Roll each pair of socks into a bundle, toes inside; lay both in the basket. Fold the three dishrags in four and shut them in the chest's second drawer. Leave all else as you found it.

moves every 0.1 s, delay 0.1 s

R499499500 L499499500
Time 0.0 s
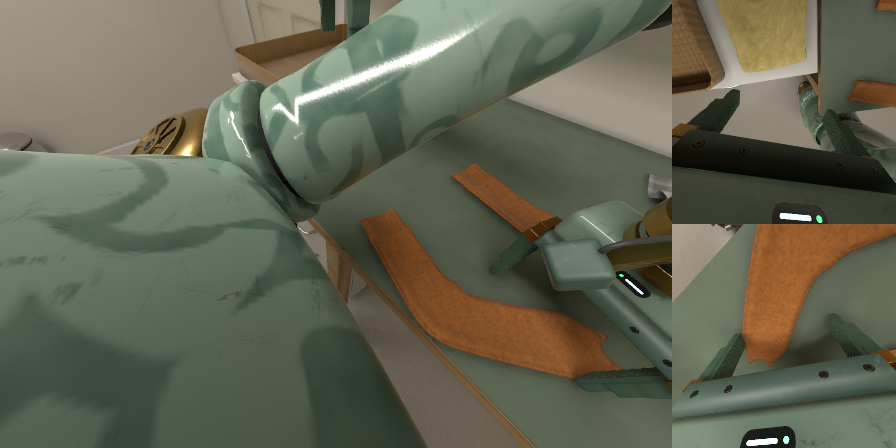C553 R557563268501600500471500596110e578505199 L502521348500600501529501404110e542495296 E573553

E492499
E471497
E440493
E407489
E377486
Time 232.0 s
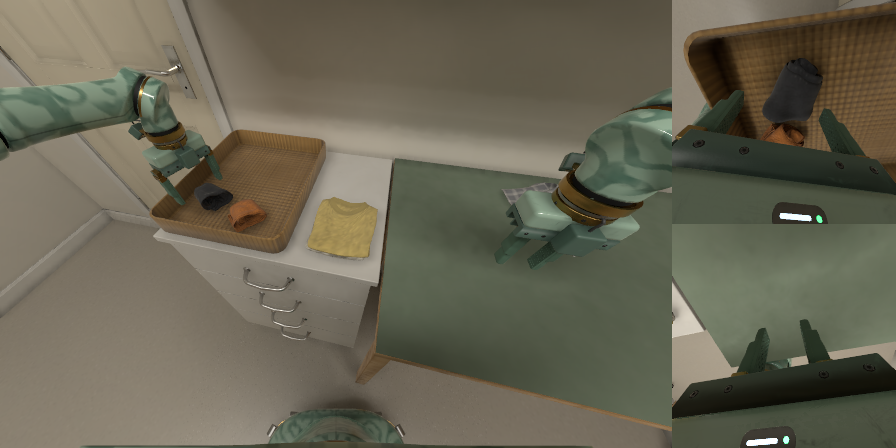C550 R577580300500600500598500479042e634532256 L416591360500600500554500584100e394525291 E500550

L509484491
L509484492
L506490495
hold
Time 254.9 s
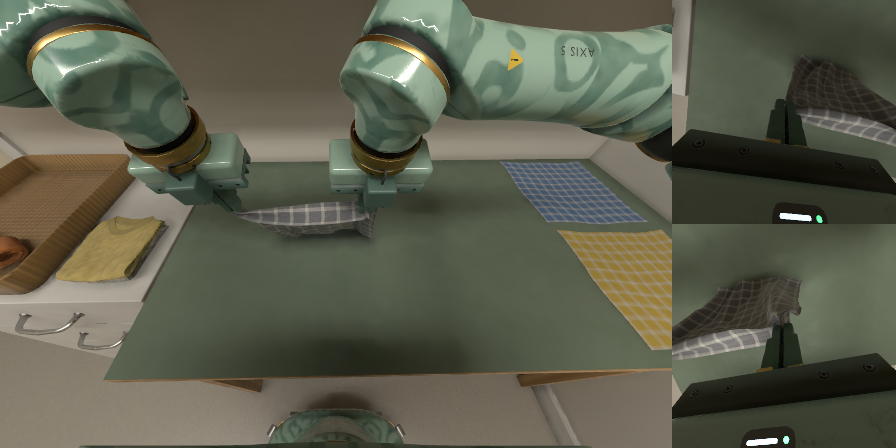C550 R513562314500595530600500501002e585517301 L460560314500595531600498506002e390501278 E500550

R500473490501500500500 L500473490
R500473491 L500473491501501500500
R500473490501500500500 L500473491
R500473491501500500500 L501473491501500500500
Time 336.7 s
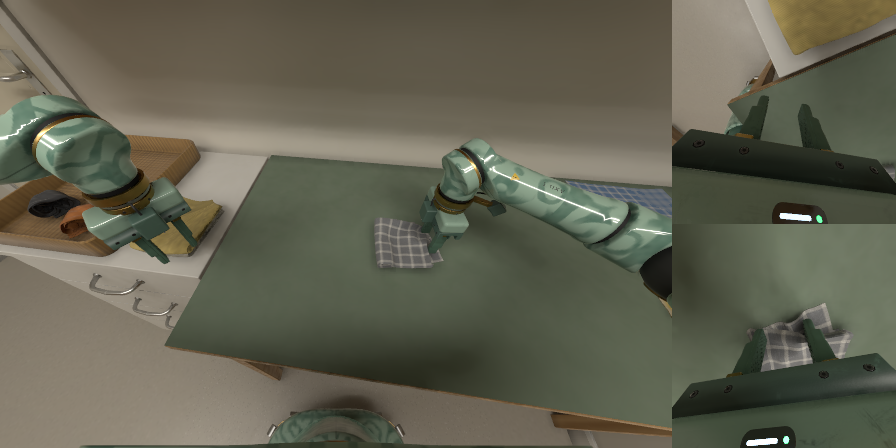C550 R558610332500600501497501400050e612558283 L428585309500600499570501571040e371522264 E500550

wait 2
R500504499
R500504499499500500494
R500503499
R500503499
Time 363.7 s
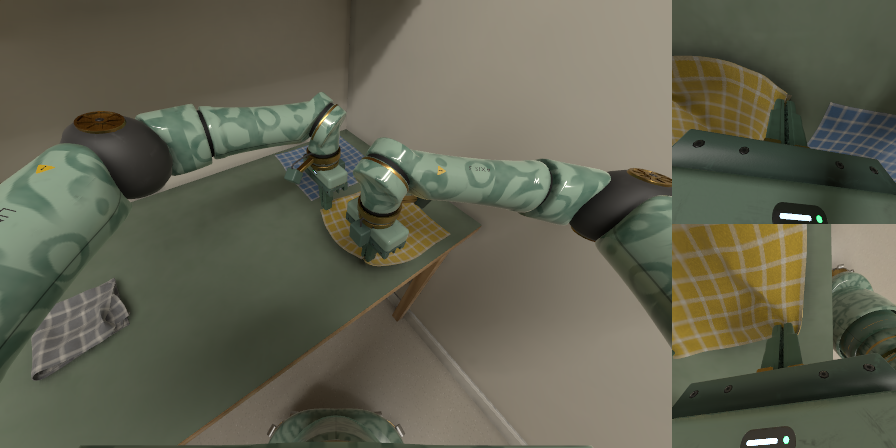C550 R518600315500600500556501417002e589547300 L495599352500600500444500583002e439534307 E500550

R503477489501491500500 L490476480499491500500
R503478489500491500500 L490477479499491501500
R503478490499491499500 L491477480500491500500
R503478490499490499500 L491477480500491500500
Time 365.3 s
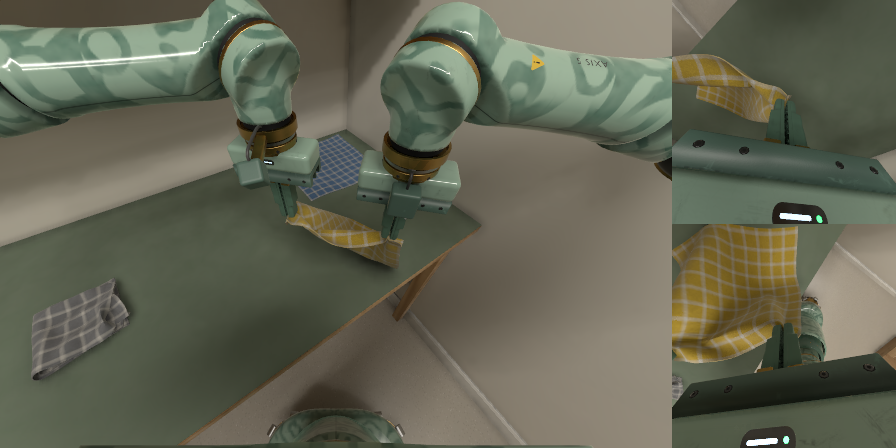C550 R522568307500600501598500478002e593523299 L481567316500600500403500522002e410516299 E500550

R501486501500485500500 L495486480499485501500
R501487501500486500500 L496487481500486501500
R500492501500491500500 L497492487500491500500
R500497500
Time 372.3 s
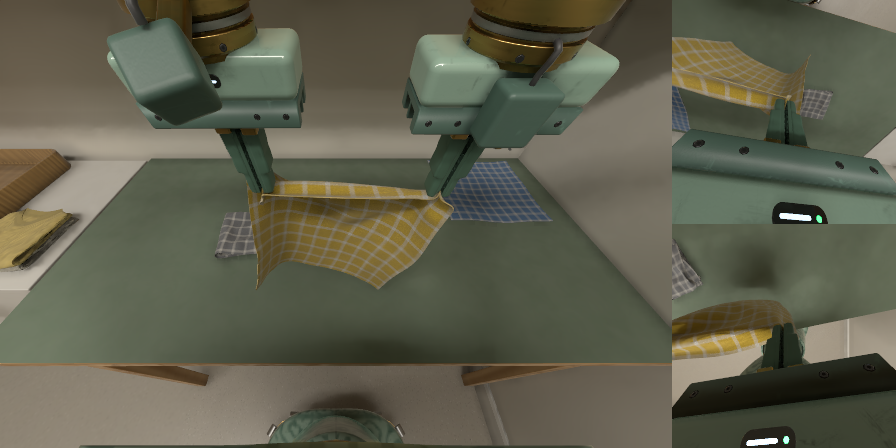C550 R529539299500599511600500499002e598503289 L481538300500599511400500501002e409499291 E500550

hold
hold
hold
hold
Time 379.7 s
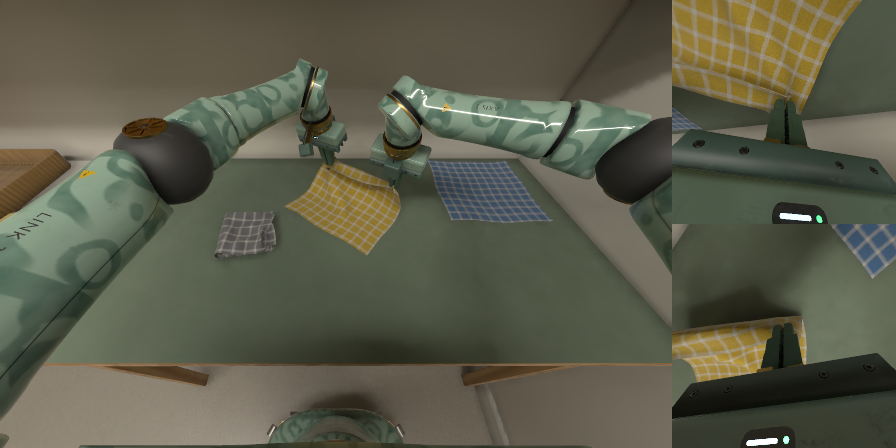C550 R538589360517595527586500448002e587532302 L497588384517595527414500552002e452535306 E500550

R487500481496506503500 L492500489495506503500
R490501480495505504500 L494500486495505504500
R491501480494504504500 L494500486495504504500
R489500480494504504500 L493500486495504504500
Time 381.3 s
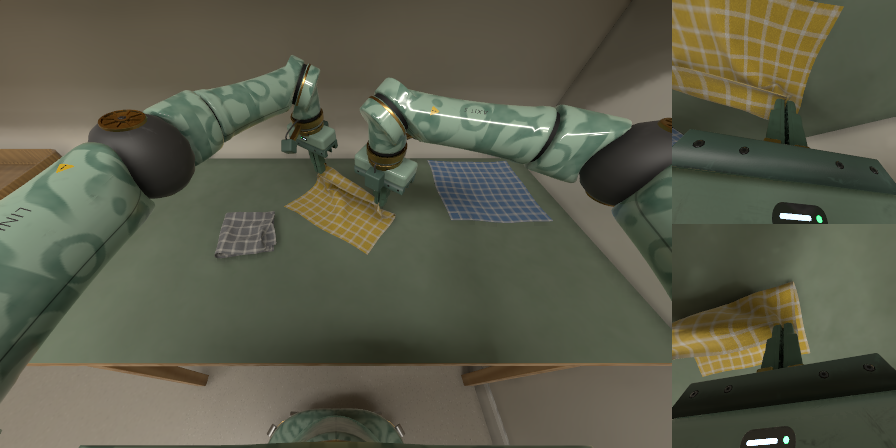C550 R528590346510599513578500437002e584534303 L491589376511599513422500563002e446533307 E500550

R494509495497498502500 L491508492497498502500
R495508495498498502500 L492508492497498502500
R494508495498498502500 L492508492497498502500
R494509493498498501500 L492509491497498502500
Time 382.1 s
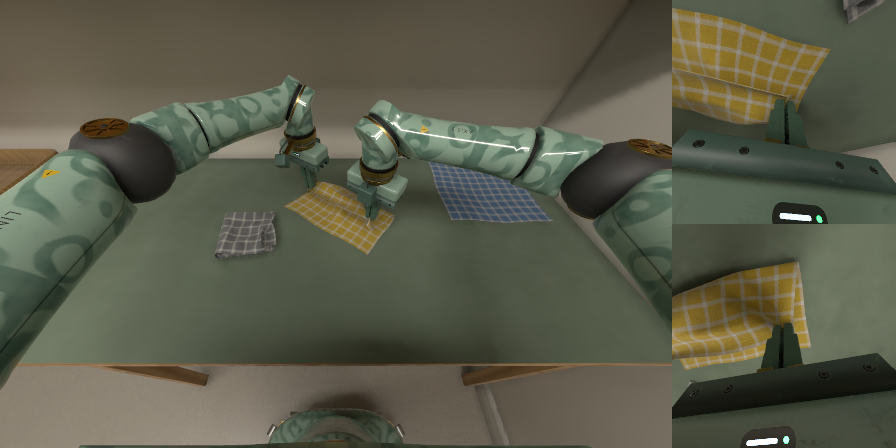C550 R523598341505600507580500441002e583540303 L484597369505600506420500560002e439536307 E500550

R493509490498500501500 L493509491498500502500
R493509490497500502500 L493509490498500502500
R494508490497500502500 L493508490497500502500
R493508490497500502500 L493507490497500502500
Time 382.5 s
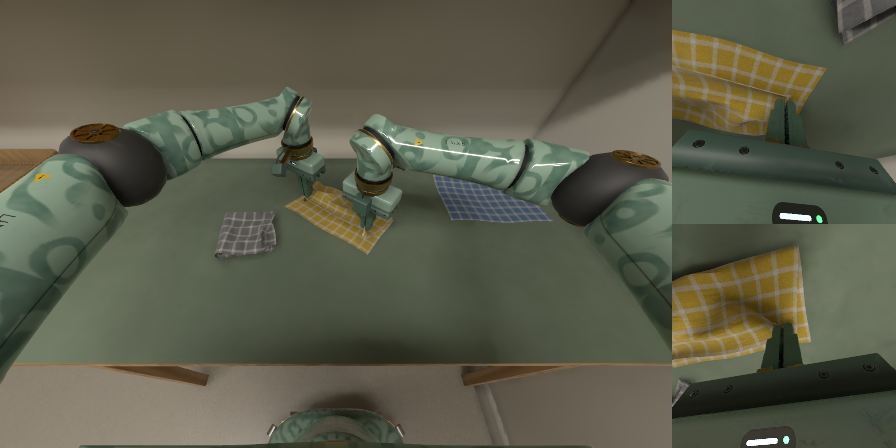C550 R520602337503600503581500441002e582544303 L481602366502600504420500559002e435537307 E500550

R493507490498500502500 L494507490497501502500
R496504494 L496505493
R499501497499500501500
R500500499
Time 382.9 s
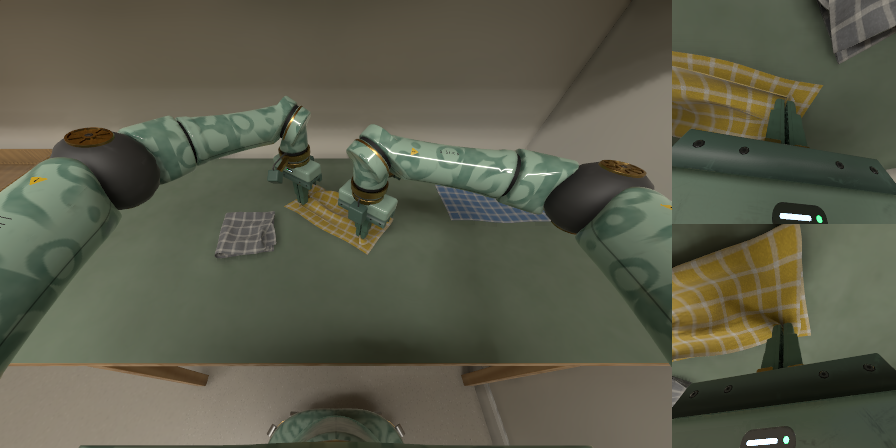C550 R517605334500600501581500441002e582546303 L479605362500600500420500560002e433538306 E500550

R501500500500500500500 L500499500
hold
R500500499
R497501497 L497501497
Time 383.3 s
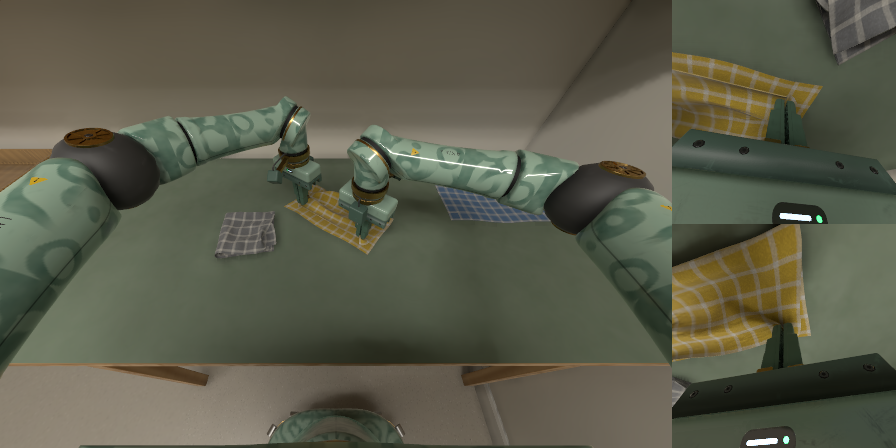C550 R517606334500600500581500441002e582547303 L479605362500600500420500560002e433538306 E500550

R494503495 L495503495
R493504494 L493504494500499500500
R494505495 L494504495
R496506497 L495505496
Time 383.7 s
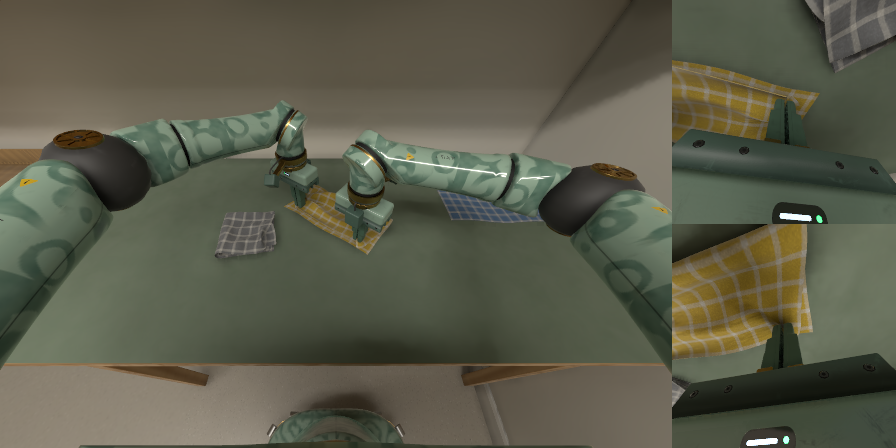C550 R515607332500600500581500441002e581547303 L476606361500600500419500559002e430538306 E500550

R497506498 L497506498
L498505499
hold
R500500500
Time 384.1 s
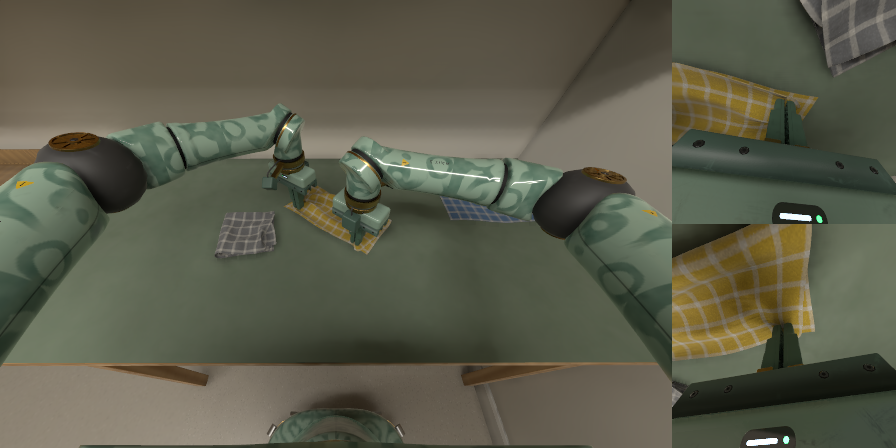C550 R514609332500600500581500441002e580549303 L476607360500600500419500559002e428539306 E500550

hold
R500500500
hold
L498503499
L498502499
L498501499
hold
L499501499
L499501500500500500510
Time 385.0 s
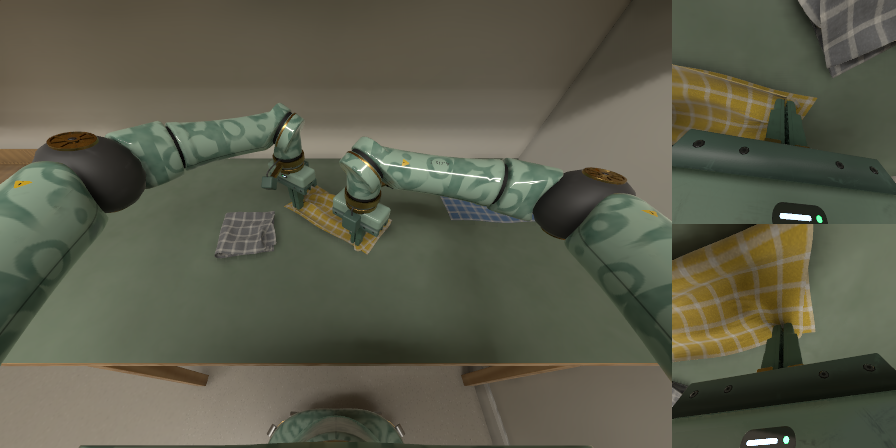C550 R514609332500600500581500441002e580549303 L475607360500600500419500559002e428539306 E500550

L499503500500500500505
L498503500
L498500501500500500505
L498499501500500500509
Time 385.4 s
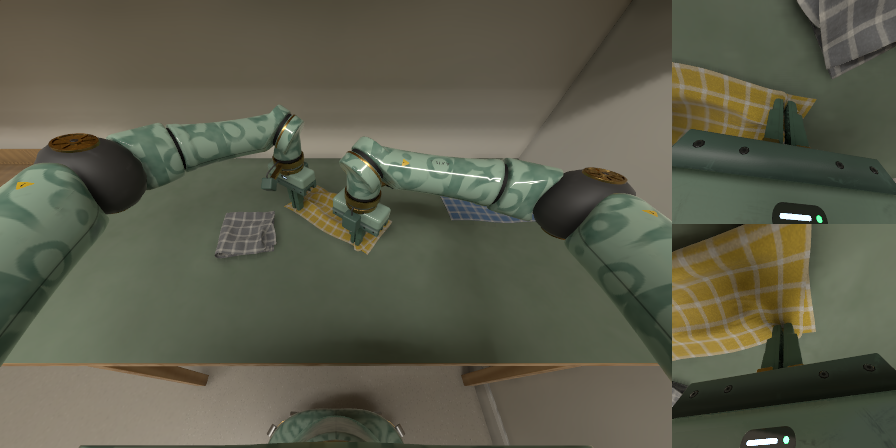C550 R514609331500600500581500441002e580549303 L475608360500600500419500559005e428539306 E500550

L498500501
L498500501500500500504
L498500501
L498500501500500500505
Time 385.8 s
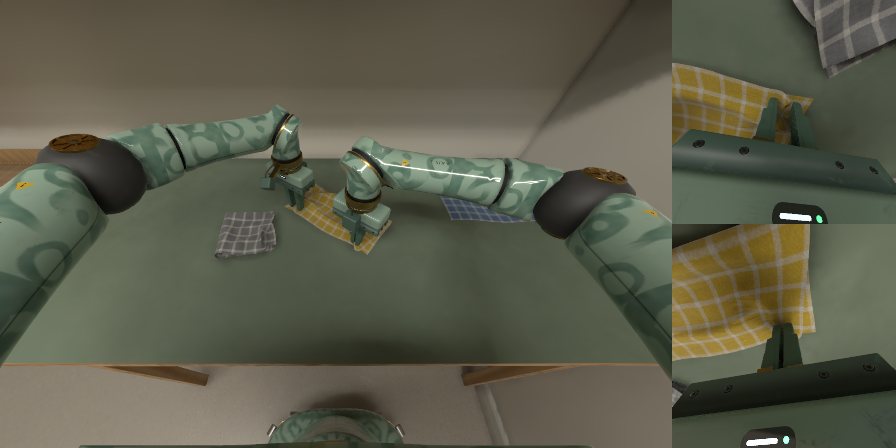C550 R514609332500600500581500441002e580549303 L474608361500600500419501559018e428539306 E500550

hold
L498500501500500500504
L498500501
L498500501501500500505
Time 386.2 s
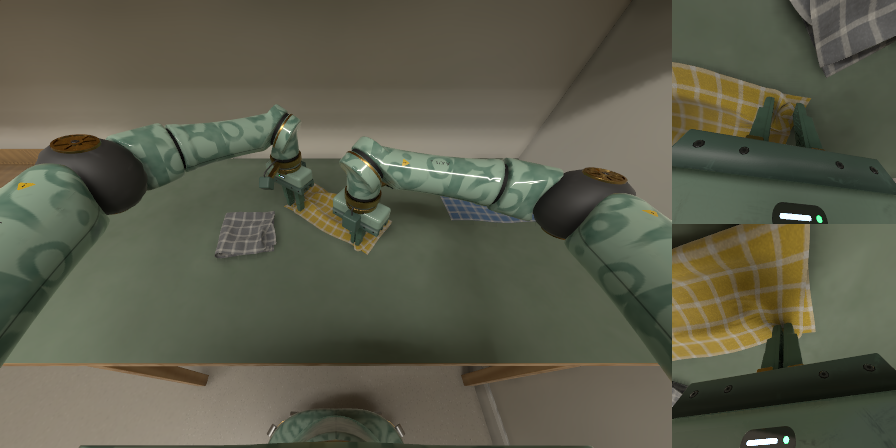C550 R514609332500600500581500441002e580549303 L473608361500600500419501559027e428540306 E500550

L498500501
L498500501500500500504
L498500501
L499500500500500501504
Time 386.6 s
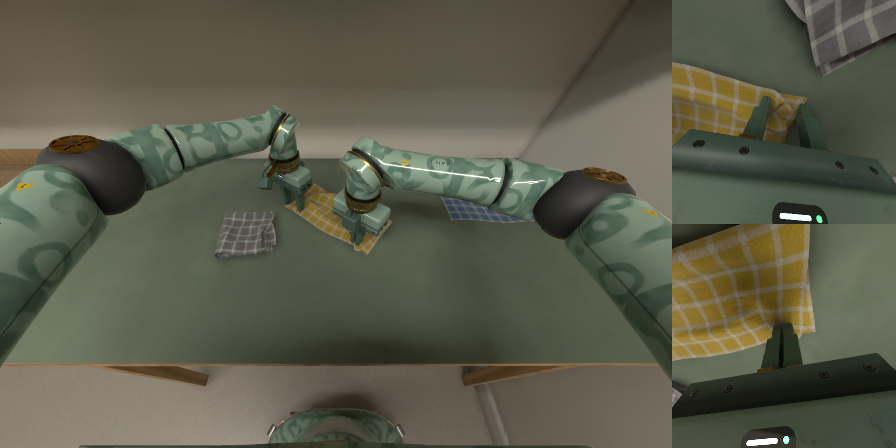C550 R514609332500600500581500441002e580549303 L473608362500600500419500559036e428540306 E500550

L498500500
L498500501500500500500
hold
hold
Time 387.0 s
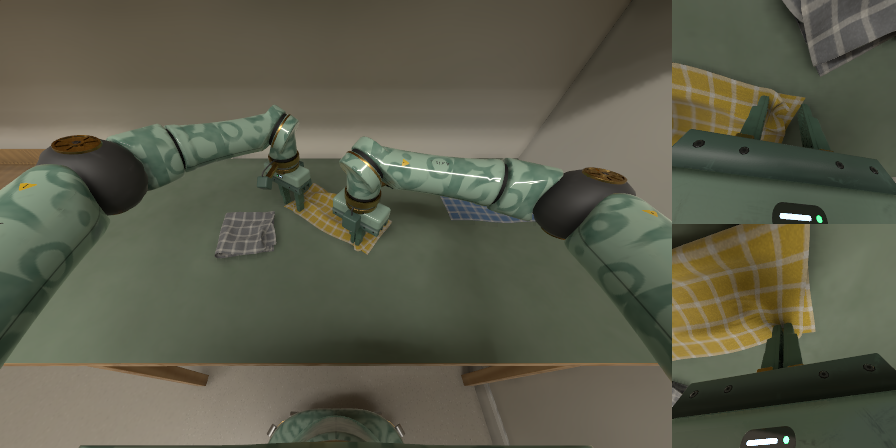C550 R514609332500600500581500441002e580549303 L472609363500600500419500559040e428540306 E500550

hold
hold
L500492499
L500485500500499500500
L502487500500493500500
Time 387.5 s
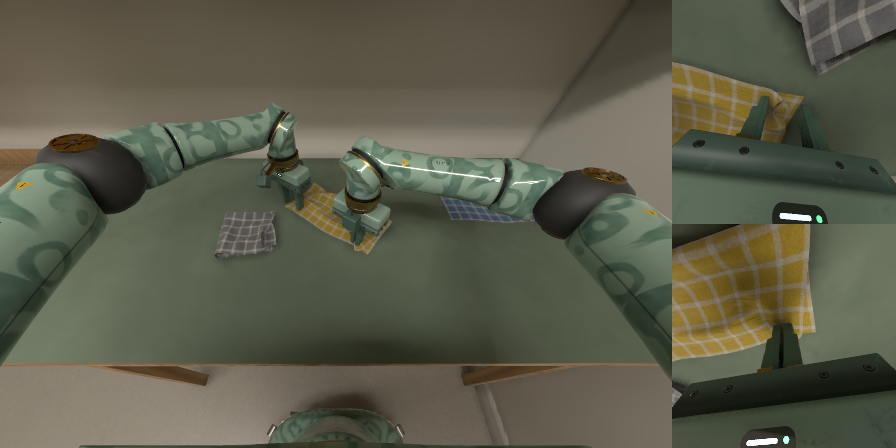C550 R514609331500600500581500441002e580549303 L472607363500600500419500559040e428539306 E500550

L503495500500487500500
L504499500500484500500
L503500500500483500497
L504500500500483500500
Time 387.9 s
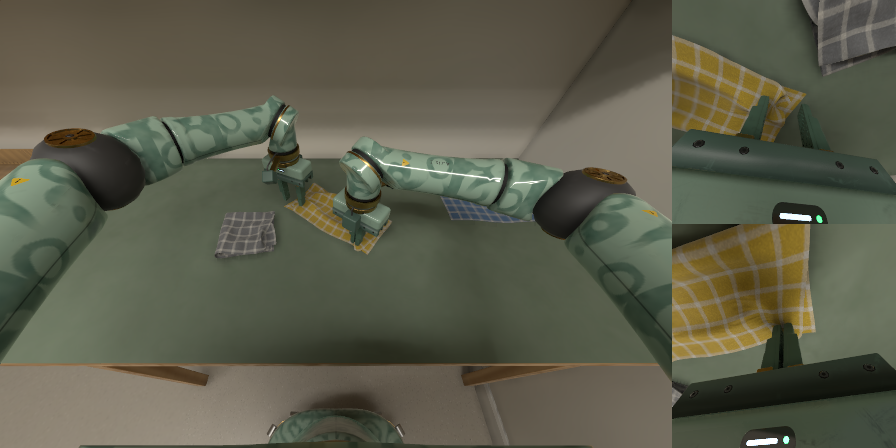C550 R514609331500600500581500441002e580549303 L473605363500600500410500543040e429538306 E500550

L504500500500483501500
L504499500500483501500
L503499500500483500500
L503499500500483500500
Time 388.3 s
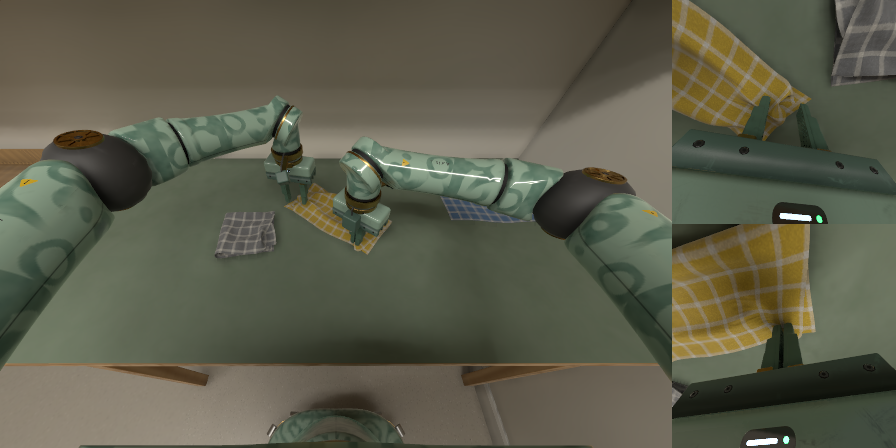C550 R514609331500600500581500441002e580549303 L474605363500600500402500519037e430539306 E500550

L504500500500483500500
L504500500500483500500
L503499500500484500497
L503499500500484500500
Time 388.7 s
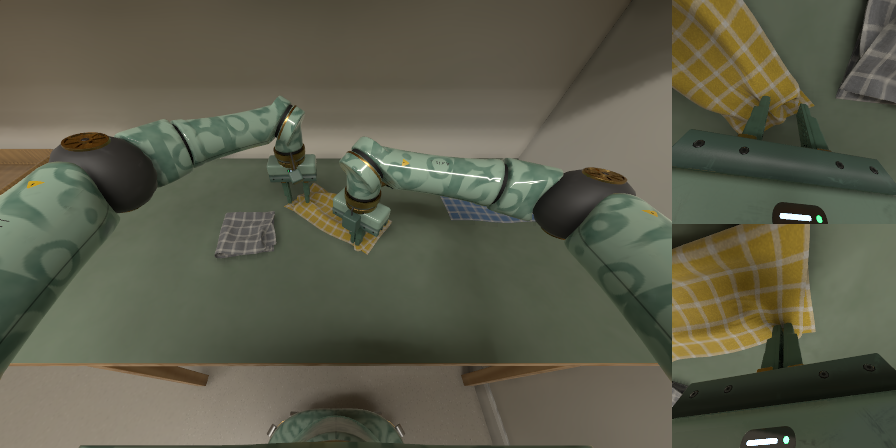C550 R514609331500600500581500441002e580549303 L476605363500600500400500494037e432539306 E500550

L504499500500484500500
L503499500500490500500
hold
hold
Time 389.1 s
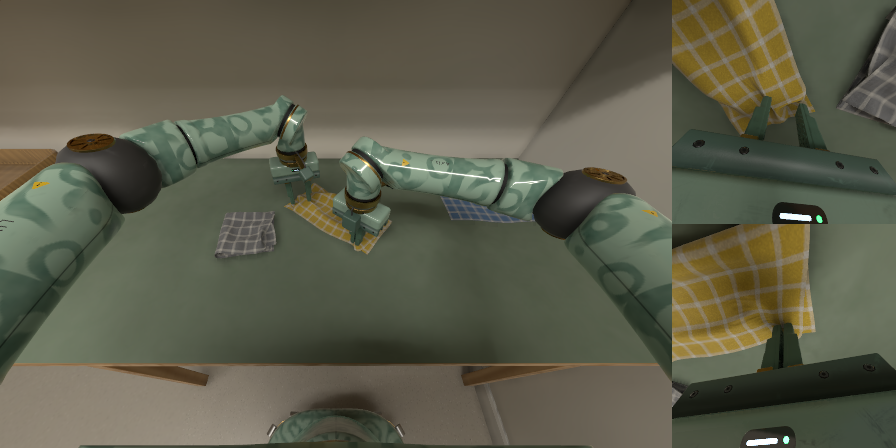C550 R514609331500600500581500441002e580549303 L477605364500600500403500477034e433540306 E500550

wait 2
L500502500
L501505500500499501500
L502506500
L502506500
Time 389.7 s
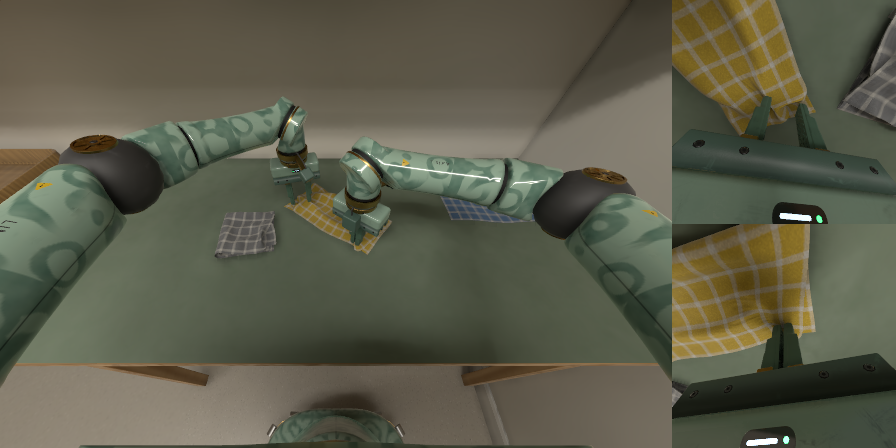C550 R514609332500600500581500441002e580549303 L477606364500600500403500477034e434540306 E500550

L501505500
L501505500
L501503500
hold
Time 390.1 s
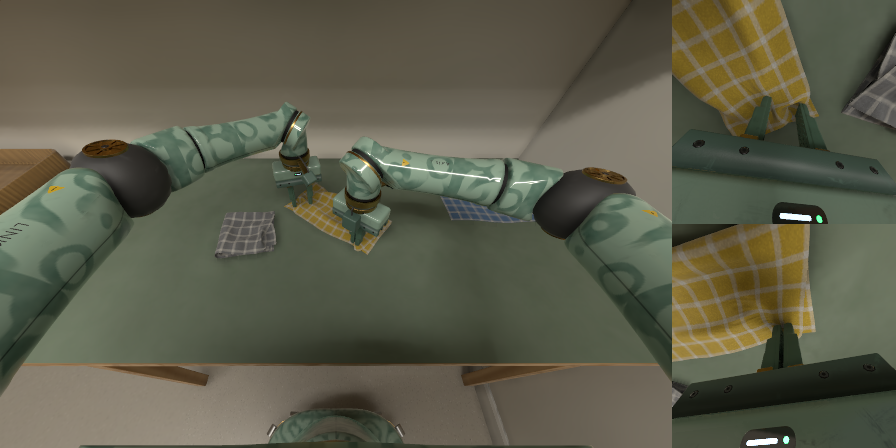C550 R514609332500600500581500441002e580549303 L478608364499600500403499476034e435542306 E500550

hold
hold
hold
L500500500
hold
L500501499
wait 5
L500501499500500500504
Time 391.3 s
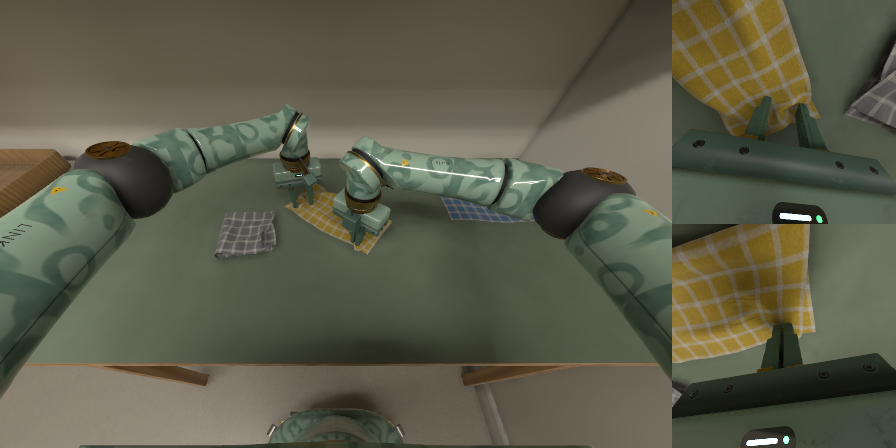C550 R514609332500600500581500441002e580549303 L478609364499600500403499476034e435542306 E500550

hold
L498501499500500500506
hold
L497500499500500500504
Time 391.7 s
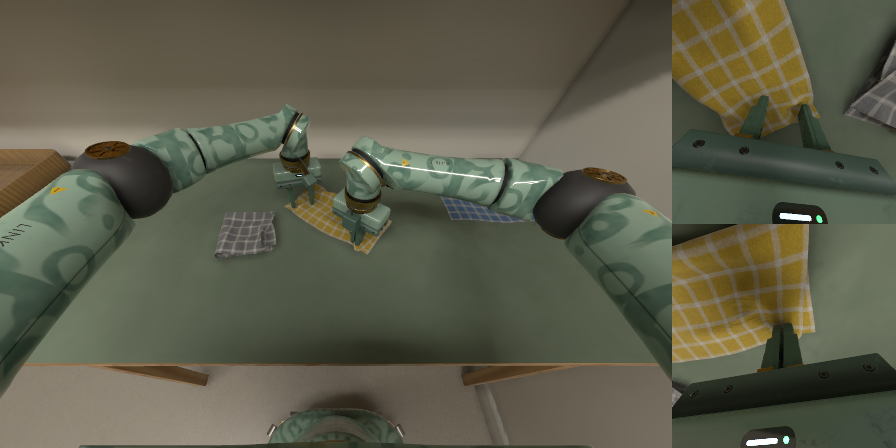C550 R514609332500600500581500441002e580549303 L478609364499600500403499476041e435542306 E500550

L497501499
L497501499500500500504
L497500499
L497501499500500500504
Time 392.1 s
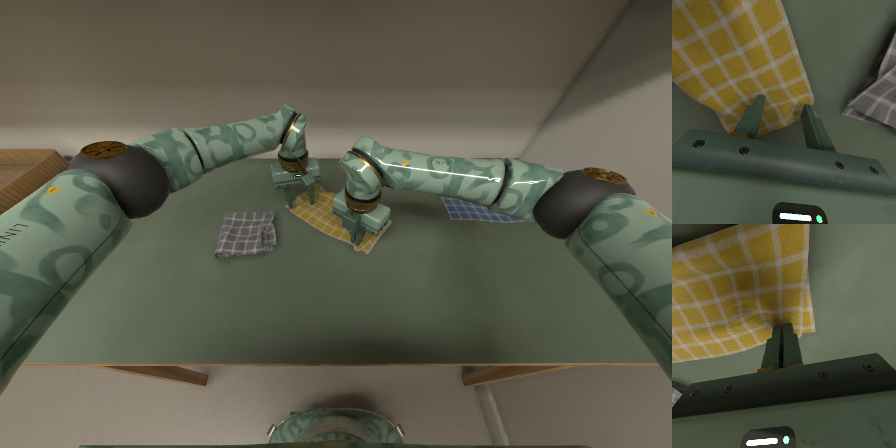C550 R514609332500600500581500441002e580549303 L477609364499600500403499476049e434542306 E500550

L497501499
L497501499500500500504
L497501499
L497500499500500500504
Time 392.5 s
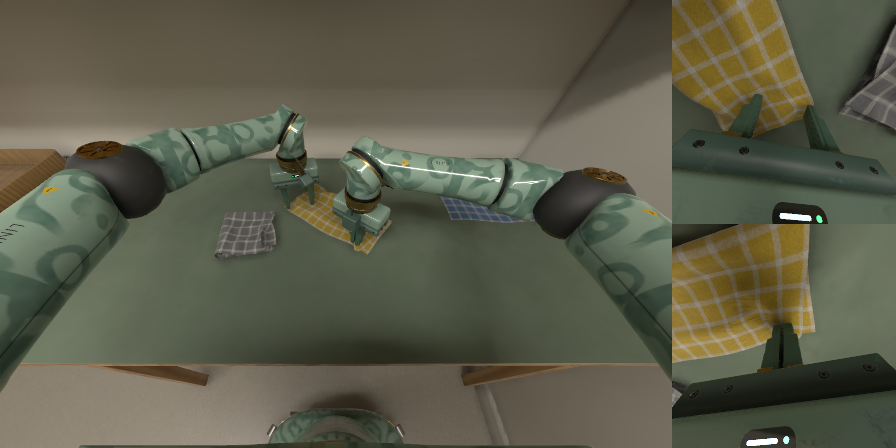C550 R514609332500600500581500441002e580549303 L476609364499600500403499477056e433542306 E500550

L497501499
L497501499
hold
hold
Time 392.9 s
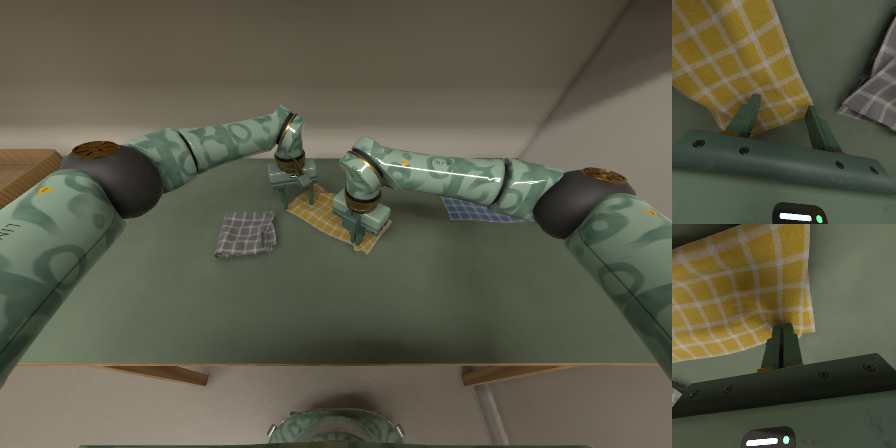C550 R514609332500600500581500441002e580549303 L475609364499600500403499476060e432542306 E500550

hold
R500499500500500500508 L499499499
R500499500500500500518
L500498499
R500498499500500500505 L501496499
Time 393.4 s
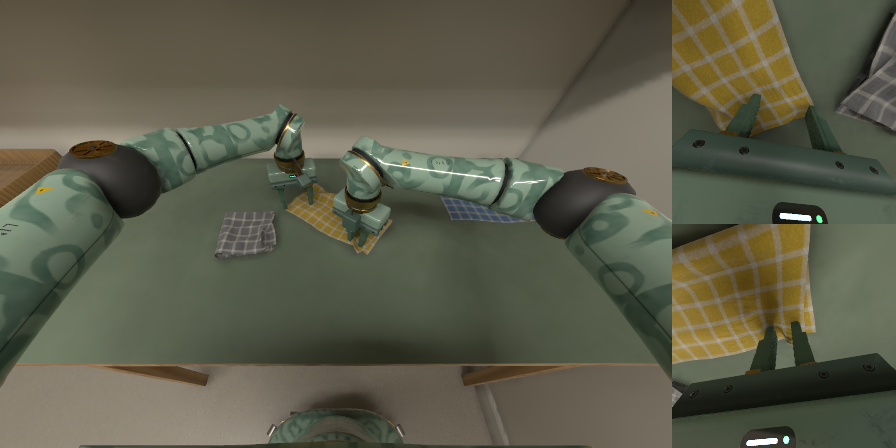C550 R514609332500600500581500441020e580549303 L475609363499600500403499477060e432542306 E500550

R500495499 L500493500
R500491499501500500505 L500491500
R500488499 L500490499
R501487500500500499503 L500490500500501500493
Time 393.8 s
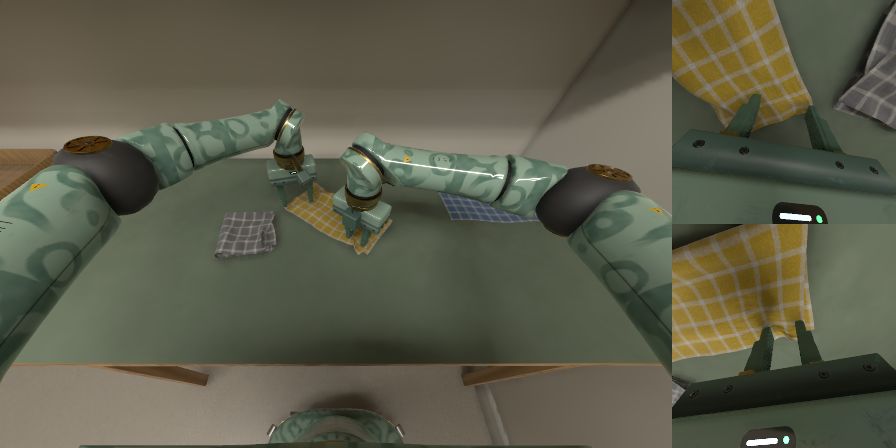C550 R514607331500600501581501441030e580548303 L475606363499600500403499477060e431540306 E500550

R504488503 L498487504500506499500
R509488506500501500503 L496483508500512499494
R512487508 L495482510501516499500
R512487507500500500504 L495482510501517500493
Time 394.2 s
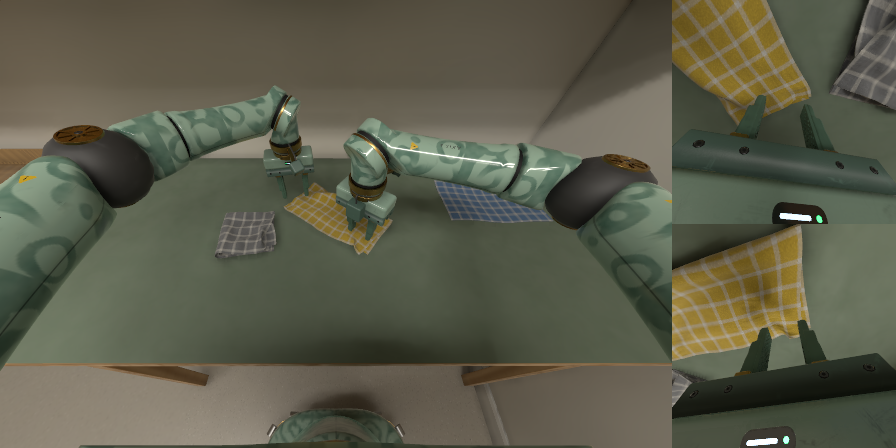C550 R517602333500600501580500440036e581544303 L474600366500600500401500488047e432537306 E500550

R512487508 L495482510500516500500
R511488508 L495483510500515499500
R507492504 L497489506500509499500
hold
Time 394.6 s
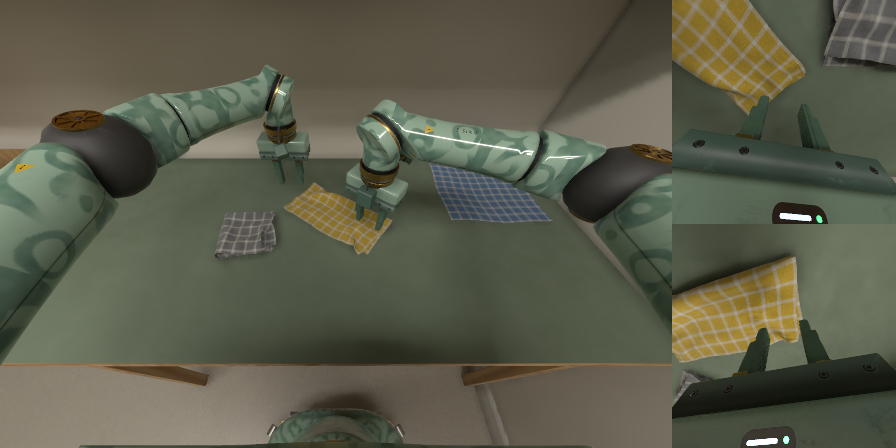C550 R521597337500600500580500440040e584541303 L472593370501600500401501510040e435533307 E500550

R500499499
hold
R500500501500500500493 L501500500501501500493
R501501507 L509502503504506499500
R503503513500500500485 L517504507508511497488
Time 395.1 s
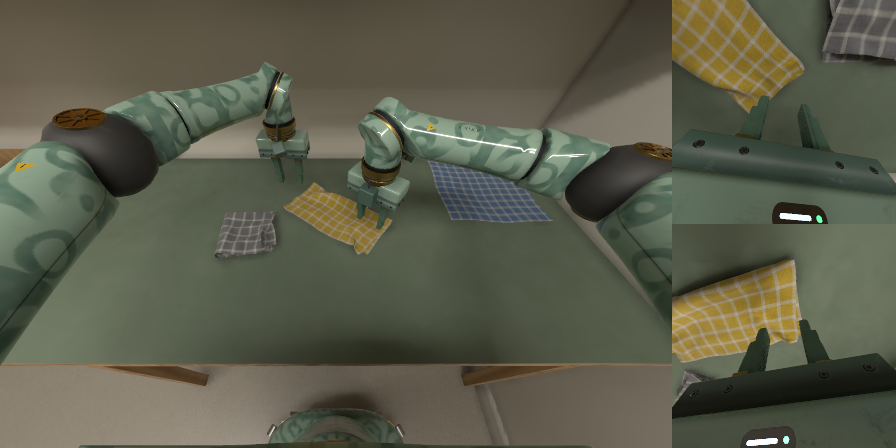C550 R522596337500600500580500440040e585540302 L472593370501600500401501512038e436533307 E500550

R504504516 L522506509510514496500
R504504517500500500493 L522506510511514496492
R504504517 L522506509511514496500
R504504517500500500493 L522506509510514496493
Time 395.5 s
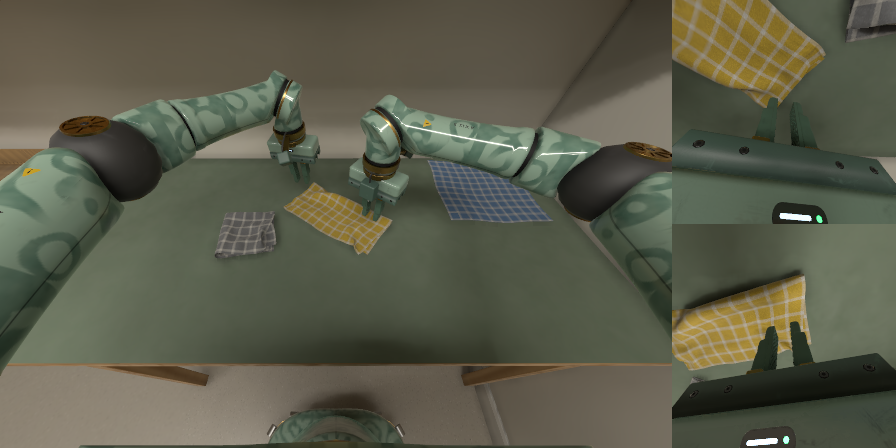C550 R523598343500600500580500440018e583541303 L480595374506599512405503530018e436535307 E500550

R504504517 L522506509510514496500
R504504517500500500496 L523505509510514496496
R503504517 L522506508511514496500
R503504516 L520506508510513497500
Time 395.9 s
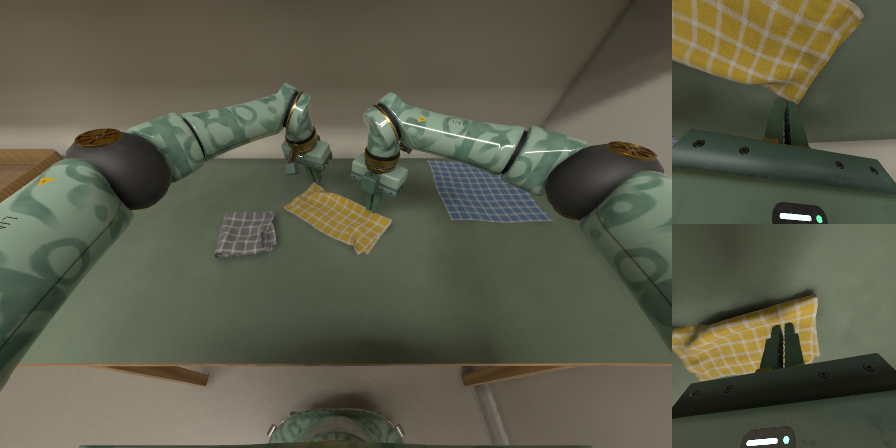C550 R525600350501600499580499440004e579541304 L489598378516596524413502549004e437539307 E500550

R502507510 L513508506506508498500
R502510504 L506510502
R501512501 L501512500
R500512500 L500512500
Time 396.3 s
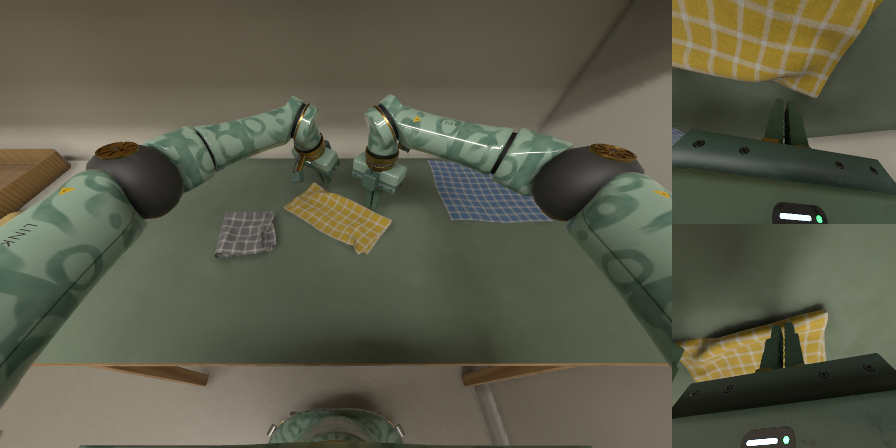C550 R526603355501600499580499440004e576542304 L495602380522593530420500560004e439543306 E500550

R500512500 L500512501
R500511500 L501511500
R500507499 L501507500
R500502499501500501497 L500502500501500500500
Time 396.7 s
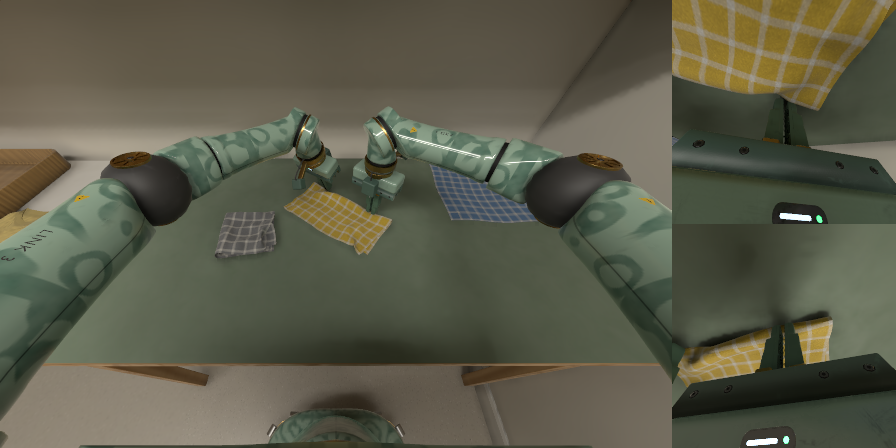C550 R526608355501600499580499440004e576545304 L495607380522593530420500559004e440546306 E500550

hold
R500499499500500500507
hold
hold
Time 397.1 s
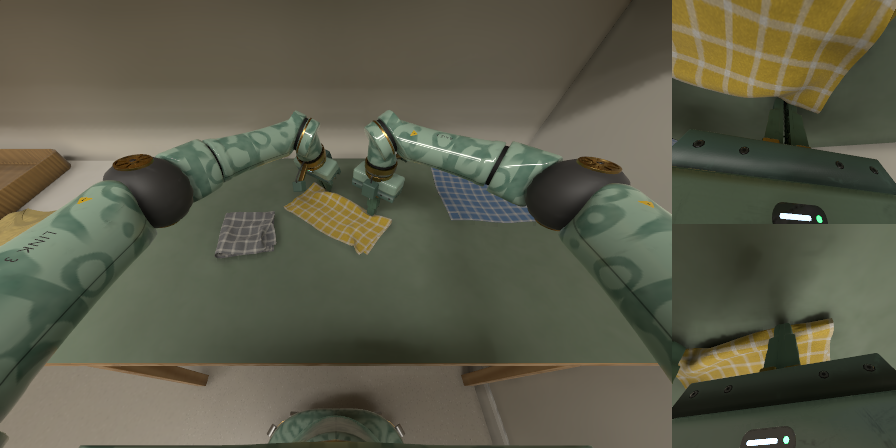C550 R526609355500600500580500440002e576546304 L496608381522593530420499560004e440546306 E500550

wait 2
R500500500
R500501500
L500500500
R500501499 L500501500
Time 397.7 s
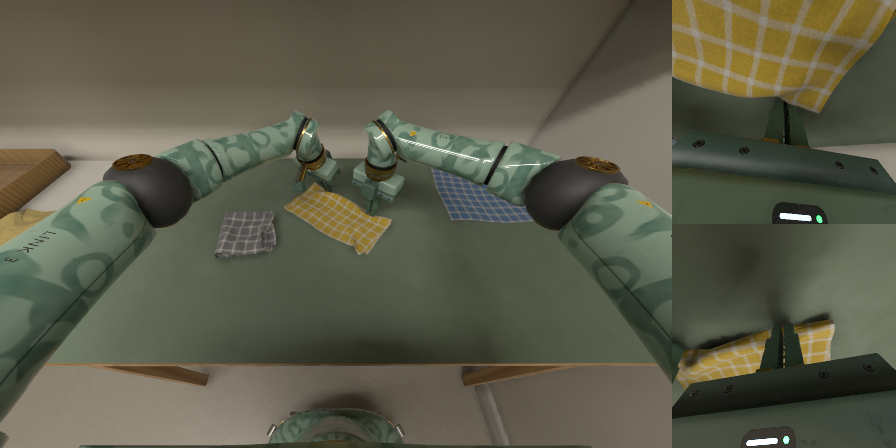C550 R526610355500600500580500440004e576546304 L495608381522593530420499559004e440546306 E500550

R500502499
R500502499 L501501500
R500501500 L501501500
R500502500
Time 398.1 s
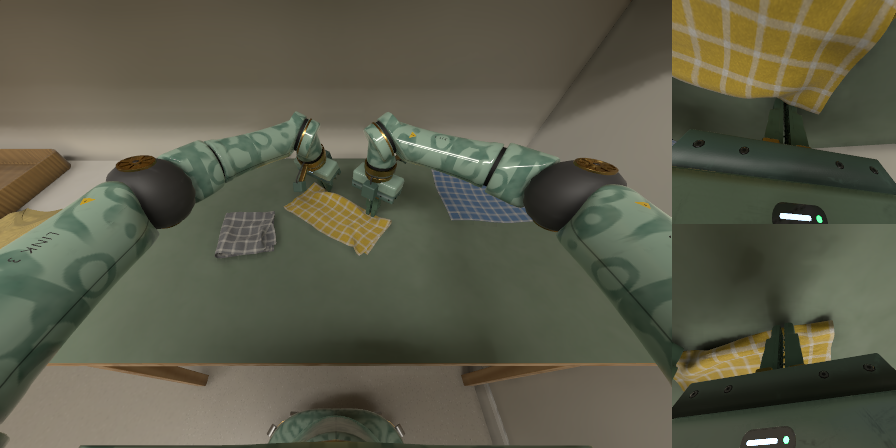C550 R526610355500600500580500440004e576547304 L496608381522593530420499559004e441547306 E500550

R500502500500500500510 L500501500500500500509
hold
L499502501
hold
R500502499500500500510 L499501501500500500511
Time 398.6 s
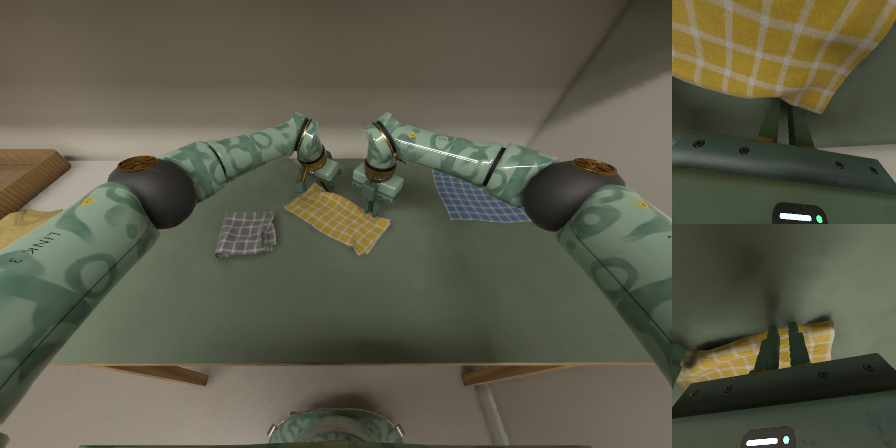C550 R526610356500600500580500440014e576547304 L496608381522593530420500559013e441547306 E500550

hold
L498501501
hold
R500501500500500500510 L498501501500500500510
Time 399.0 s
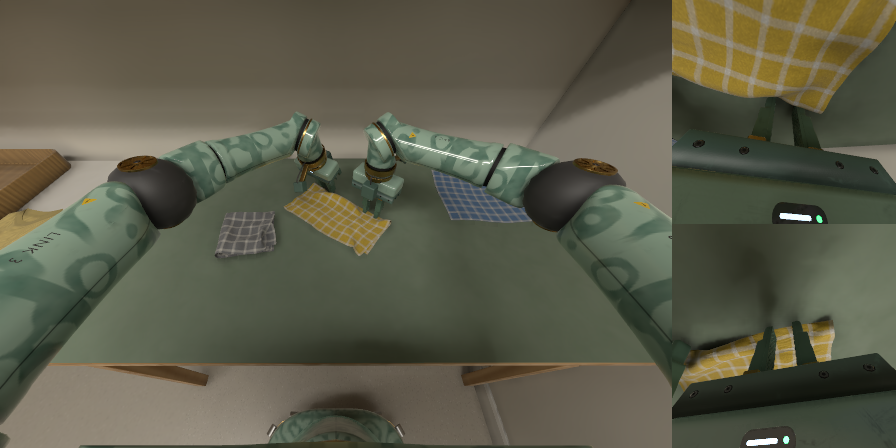C550 R526610356500600500580500440023e576547304 L496608381522593530420500560024e441547306 E500550

hold
L498501501
hold
R501502499500500500510 L499501501500500501510
hold
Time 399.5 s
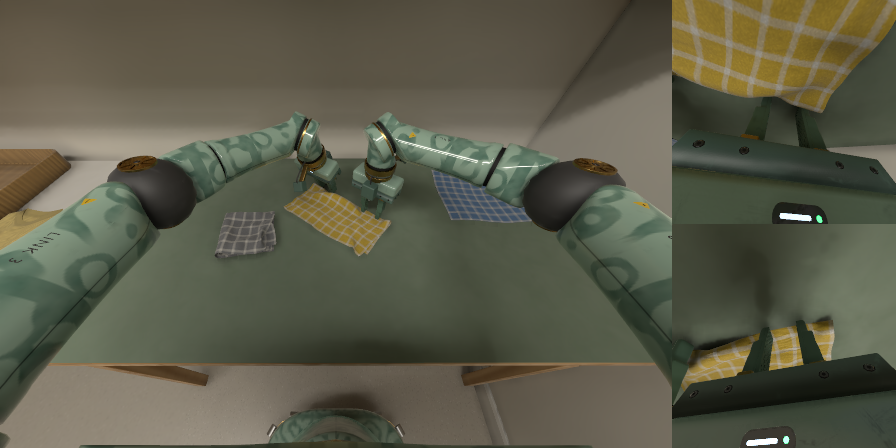C550 R526610356500600500580500440033e576547304 L496608381522593530420500560033e441547306 E500550

hold
R500502500 L499501500
R500501500500500500511 L499501500500500500510
hold
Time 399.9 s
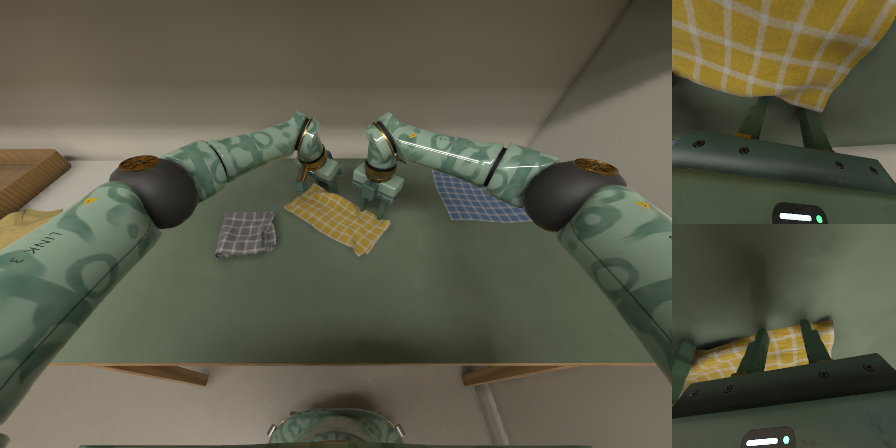C550 R526610356500600500580500440042e576547304 L496608381522593530420499560043e442547306 E500550

R501502499
hold
R501502499500500500510 L499501501500500500511
hold
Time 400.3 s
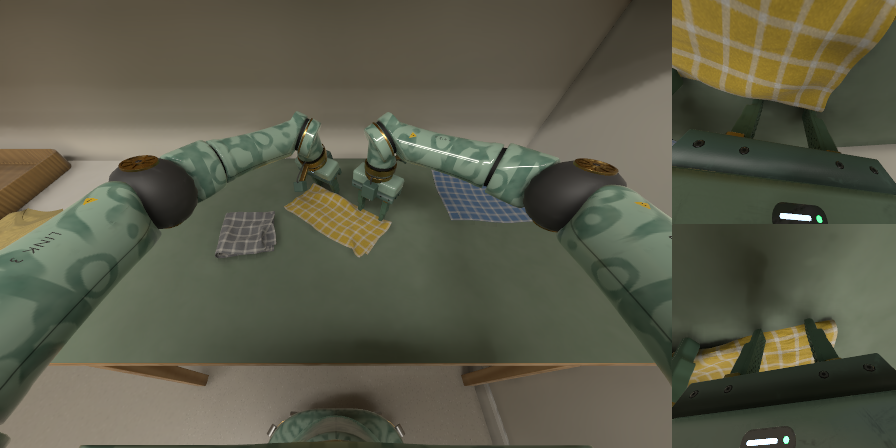C550 R526610356500600500580500440062e576547304 L496608381522593530420500560063e442547306 E500550

hold
L499501500
R500502500500500500510 L499501500501500500510
hold
R501502499
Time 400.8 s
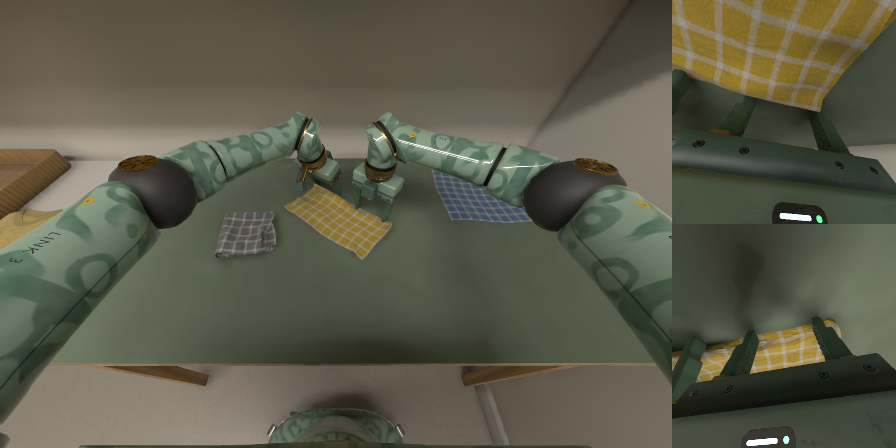C550 R526610356500600500580500440072e576547304 L496608381522593530420499560072e441547306 E500550

hold
R501502499500500500510 L499501500499500500510
hold
hold
